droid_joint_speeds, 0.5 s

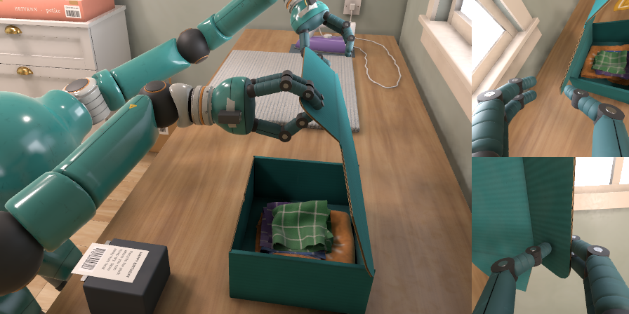R joints 139 62 -71 106 23 -73 79, 706 -77 1124, 100 8 4, -4 0 100, 1, tips 0 -7 141, 12 12 145, -12 11 145. L joints 136 73 -52 54 -76 79 -146, 732 292 1090, 63 -51 -59, -78 -44 -45, 39, tips 0 29 145, 12 -28 146, -12 -28 147. Torso joints 232. Base. Camera 726 -640 1382, -20 83 -53, 97 23 0

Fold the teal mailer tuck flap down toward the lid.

[-0.11, 0.02, -0.05, 0.11, -0.28, -0.01, 0.15, 1.00, 0.000, -0.002, 0.002, 0.000, 0.000, 0.000, 0.000, -0.002, 0.000, 0.00, 0.00, 0.00, 0.00, 0.00, 0.00, 0.00, 0.69, 0.000, 0.000, 0.000, 0.000, 0.000, 0.000, 0.000, 0.000, 0.000, 0.000, 0.000, 0.000, 0.000]
